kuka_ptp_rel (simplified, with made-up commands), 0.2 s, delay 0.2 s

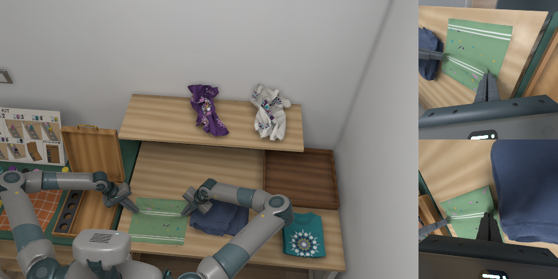R joints 93 45 -114 112 -81 44 -97, 551 -126 30, 0 47 -88, -42 -80 -43, 2. L joints 94 44 -114 114 96 -43 -92, 542 109 32, 1 -47 -88, -42 80 -43, 2. Torso joints 643. Base. Camera -332 -358 1637, 64 8 -76, 11 -99 -1

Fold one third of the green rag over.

R: GRIP(3.7)
L: GRIP(5.5)
